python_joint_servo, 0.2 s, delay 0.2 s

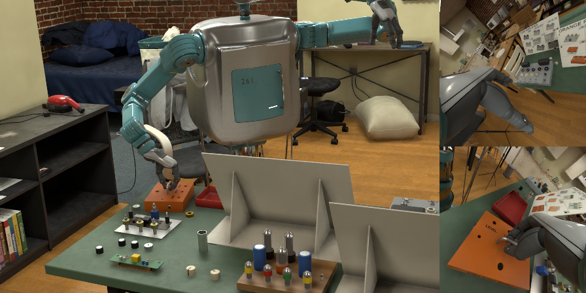R joints -47 22 38 122 76 -68 -68, 171 -381 60, 0 0 -100, 72 70 0, 7, tips 15 37 124, 24 58 125, 6 58 125. L joints 94 66 -46 119 82 -105 47, 415 315 493, 0 0 -100, -100 0 0, 96, tips 15 12 123, 21 -106 124, 4 -106 125. Torso joints 389. Base. Camera 1996 -953 807, -88 37 -31, 41 91 -6
right.servo_j([-0.825, 0.389, 0.656, 2.137, 1.328, -1.193, -1.189])
right.gripper.move(0.007)
right.move_thumb(0.015, 0.037, 0.124)
right.move_index(0.024, 0.058, 0.125)
right.move_middle(0.006, 0.058, 0.125)
left.servo_j([1.638, 1.146, -0.797, 2.081, 1.428, -1.837, 0.815])
left.gripper.move(0.096)
left.move_thumb(0.015, 0.012, 0.123)
left.move_index(0.021, -0.106, 0.124)
left.move_middle(0.004, -0.106, 0.125)
torso.move(0.389)
base.move(0.000, 0.000, 0.000)

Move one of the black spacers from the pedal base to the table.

right.servo_j([-0.830, 0.391, 0.663, 2.150, 1.330, -1.196, -1.179])
right.gripper.move(0.025)
right.move_thumb(0.015, 0.027, 0.124)
right.move_index(0.024, 0.067, 0.125)
right.move_middle(0.006, 0.067, 0.125)
